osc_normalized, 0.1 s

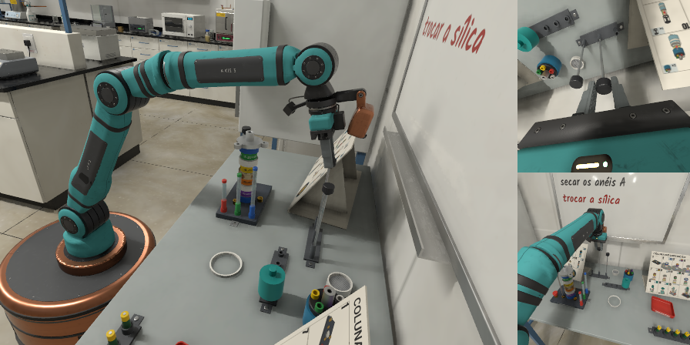R 926 -145 268, 29 -5 -96, 16 99 -1, 26. Camera 855 -831 588, -12 87 -49, 98 18 7

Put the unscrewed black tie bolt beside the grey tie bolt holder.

[-0.001, -0.006, -0.017, 0.000, 0.000, 0.000, 0.66]
